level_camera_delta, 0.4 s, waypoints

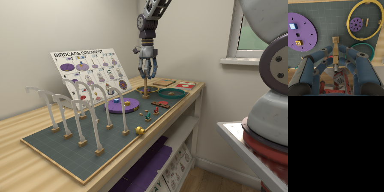R 18 169 815, 1 100 0, 56 -1 83, 15, tips 18 -16 146, 18 15 147, -18 16 147, -18 -14 147. Base. Camera 1105, -1 33 95, 100 2 0

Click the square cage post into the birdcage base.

R500500500500500500488t500504500i500494500m500492500r500509500 B500500500
